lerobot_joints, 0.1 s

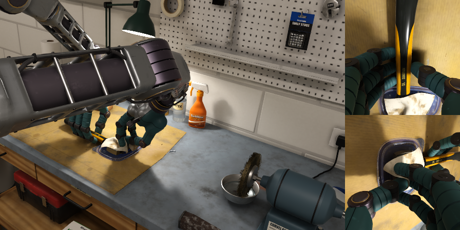R joints 11 86 33 48 -23 51 -82, 880 115 72, 0 58 -81, 0 81 58, 0, tips 0 -3 227, 37 -5 228, 0 21 238, -37 -3 228. L joints -3 75 -32 57 14 49 166, 860 302 37, 0 0 -100, 100 0 0, 28, tips 0 32 231, 37 -25 234, 0 -25 234, -37 -25 234. Torso joints 304. Camera -4 -649 755, 76 48 -44, 56 -83 6
{"right_j1.pos": 10.6, "right_j2.pos": 86.1, "right_j3.pos": 33.3, "right_j4.pos": 47.9, "right_j5.pos": -23.2, "right_j6.pos": 51.4, "right_j7.pos": -82.0, "right_grip.pos": 0, "right_thumb_x.pos": 0.0, "right_thumb_y.pos": -3.3, "right_thumb_z.pos": 227.4, "right_index_x.pos": 36.8, "right_index_y.pos": -5.3, "right_index_z.pos": 228.3, "right_middle_x.pos": 0.0, "right_middle_y.pos": 21.3, "right_middle_z.pos": 238.1, "right_ring_x.pos": -36.8, "right_ring_y.pos": -3.3, "right_ring_z.pos": 228.2, "left_j1.pos": -3.3, "left_j2.pos": 75.1, "left_j3.pos": -31.7, "left_j4.pos": 57.4, "left_j5.pos": 14.0, "left_j6.pos": 48.7, "left_j7.pos": 165.9, "left_grip.pos": 14, "left_thumb_x.pos": 0.0, "left_thumb_y.pos": 31.7, "left_thumb_z.pos": 231.0, "left_index_x.pos": 36.8, "left_index_y.pos": -24.9, "left_index_z.pos": 233.8, "left_middle_x.pos": 0.0, "left_middle_y.pos": -25.0, "left_middle_z.pos": 234.2, "left_ring_x.pos": -36.8, "left_ring_y.pos": -25.1, "left_ring_z.pos": 234.2, "t1.pos": 303.8}

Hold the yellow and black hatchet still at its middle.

{"right_j1.pos": 10.6, "right_j2.pos": 85.8, "right_j3.pos": 33.3, "right_j4.pos": 48.2, "right_j5.pos": -23.2, "right_j6.pos": 51.4, "right_j7.pos": -81.9, "right_grip.pos": 0, "right_thumb_x.pos": 0.0, "right_thumb_y.pos": -11.3, "right_thumb_z.pos": 226.4, "right_index_x.pos": 36.9, "right_index_y.pos": 11.2, "right_index_z.pos": 231.8, "right_middle_x.pos": 0.0, "right_middle_y.pos": 14.3, "right_middle_z.pos": 231.6, "right_ring_x.pos": -36.9, "right_ring_y.pos": 14.3, "right_ring_z.pos": 232.2, "left_j1.pos": -3.4, "left_j2.pos": 75.1, "left_j3.pos": -31.8, "left_j4.pos": 57.4, "left_j5.pos": 14.0, "left_j6.pos": 48.7, "left_j7.pos": 166.0, "left_grip.pos": 7, "left_thumb_x.pos": 0.0, "left_thumb_y.pos": 21.5, "left_thumb_z.pos": 227.7, "left_index_x.pos": 36.9, "left_index_y.pos": -19.9, "left_index_z.pos": 232.1, "left_middle_x.pos": 0.0, "left_middle_y.pos": -19.4, "left_middle_z.pos": 232.6, "left_ring_x.pos": -36.9, "left_ring_y.pos": -19.5, "left_ring_z.pos": 232.6, "t1.pos": 303.9}
